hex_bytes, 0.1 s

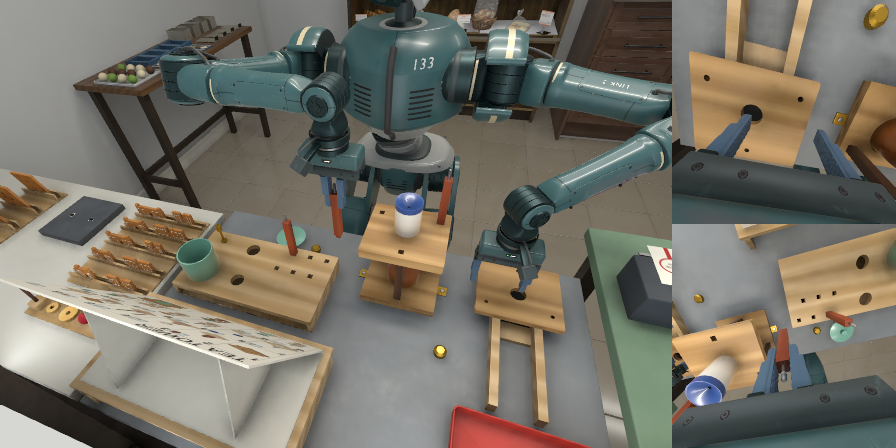R -33 434 519, -1 100 0, -94 -1 34, 15. L 304 625 449, 0 100 0, -94 0 34, 87. Base. Camera 1418, -5 69 72, 100 7 0

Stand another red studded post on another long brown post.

82B6D67AC800800800EEE800800800800800800355800800800
